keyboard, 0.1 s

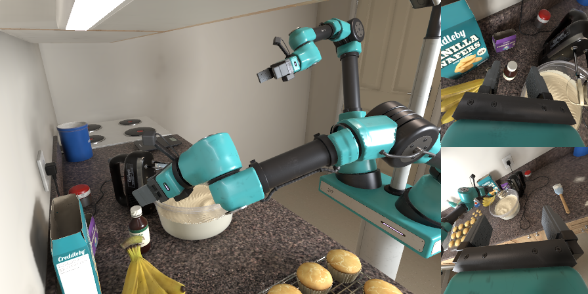R 172 88 977, -85 31 -44, -38 22 90, 94. L -167 293 523, -82 52 24, 28 0 96, 50. Camera 467, -1 35 94, 100 2 0

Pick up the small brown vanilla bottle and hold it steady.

L> x1
